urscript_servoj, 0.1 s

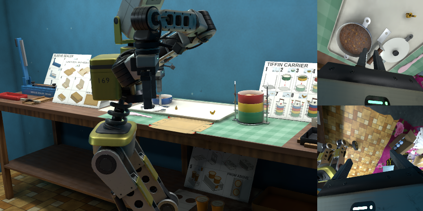R joints 118 12 69 104 60 96 58, 160 -554 1116, 0 0 -100, 0 -100 0, 110. L joints 112 118 -104 58 -102 90 -69, 68 750 878, 0 0 -100, -16 -99 0, 20. Torso joints 389. Base. Camera 279 -1590 1349, -9 97 -23, 100 8 -5
servoj([2.0681, 0.2128, 1.2100, 1.8073, 1.0397, 1.6715, 1.0044]) # right
rq_move(0) # right
servoj([1.9567, 2.0651, -1.8068, 1.0119, -1.7784, 1.5681, -1.1965]) # left
rq_move(210) # left
set_torso([0.389])
set_base([0.000, 0.000, 0.0000])

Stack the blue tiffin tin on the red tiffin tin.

servoj([2.0686, 0.2132, 1.2097, 1.8064, 1.0393, 1.6720, 1.0047]) # right
servoj([2.0135, 2.0448, -1.8556, 1.0255, -1.7960, 1.5667, -0.8239]) # left
set_base([0.000, 0.000, 0.0001])
